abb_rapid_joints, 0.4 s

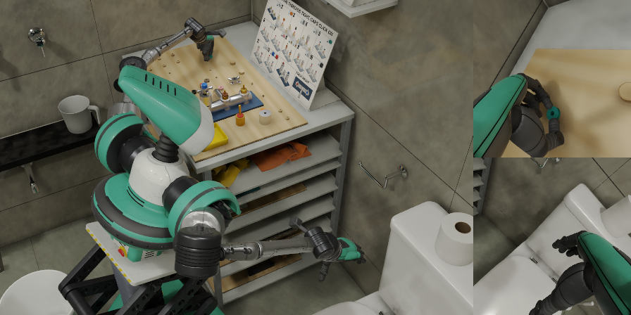R joints 67 147 -63 134 -51 28 161, 363 -469 803, 0 0 -100, 100 0 0, 96, tips 15 -12 123, 21 106 124, 4 106 125, -13 107 122, -28 104 102. L joints 134 55 -113 48 83 -62 34, 712 575 849, 0 0 -100, -78 -62 0, 7, tips 18 -31 106, 18 -62 108, 7 -44 65, -9 -41 58, -21 -40 53. Torso joints 70. Base. Camera -406 -1041 2045, 45 59 -67, 77 -63 -4
T_ROB_R: MoveAbsJ [67.5,146.7,-63.5,133.8,-50.6,28.4,160.7], vmax, fine, tool0;
T_ROB_R: g_MoveTo 96.0;
T_ROB_R: Set_thumb [14.9,-12.0,123.1];
T_ROB_R: Set_index [21.1,105.7,124.2];
T_ROB_R: Set_middle [3.9,106.3,125.3];
T_ROB_R: Set_ring [-12.5,106.7,121.6];
T_ROB_R: Set_little [-28.2,104.4,102.2];
T_ROB_L: MoveAbsJ [134.0,54.6,-113.3,48.1,82.7,-62.1,34.4], vmax, fine, tool0;
T_ROB_L: g_MoveTo 7.0;
T_ROB_L: Set_thumb [17.6,-30.8,106.5];
T_ROB_L: Set_index [18.2,-62.0,107.8];
T_ROB_L: Set_middle [6.7,-43.7,65.4];
T_ROB_L: Set_ring [-9.4,-41.1,57.5];
T_ROB_L: Set_little [-21.3,-40.4,52.7];
Set_torso [70.2];
Set_base [0.0,0.0,0.0];

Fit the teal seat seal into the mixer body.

T_ROB_R: MoveAbsJ [67.1,146.8,-63.3,133.8,-50.3,28.2,160.4], vmax, fine, tool0;
T_ROB_L: MoveAbsJ [140.5,58.3,-114.6,56.8,86.6,-63.2,25.9], vmax, fine, tool0;
T_ROB_L: g_MoveTo 0.0;
T_ROB_L: Set_thumb [18.3,-34.3,104.9];
T_ROB_L: Set_index [18.9,-57.3,106.1];
T_ROB_L: Set_middle [6.7,-44.7,63.4];
T_ROB_L: Set_ring [-10.4,-42.1,56.5];
T_ROB_L: Set_little [-21.1,-40.9,51.4];
Set_base [0.0,-0.1,0.0];
